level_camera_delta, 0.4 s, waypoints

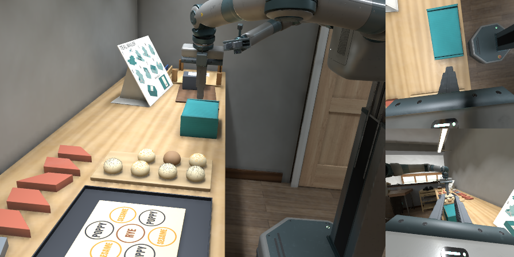R 181 209 1542, -35 -6 -94, -92 22 33, 30. L 42 312 1082, 1 98 21, 100 0 -9, 0. Base. Camera 489, 2 37 93, 100 -5 0

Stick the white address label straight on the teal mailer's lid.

R468544618456549427500 L500500500500500500501 B500500500
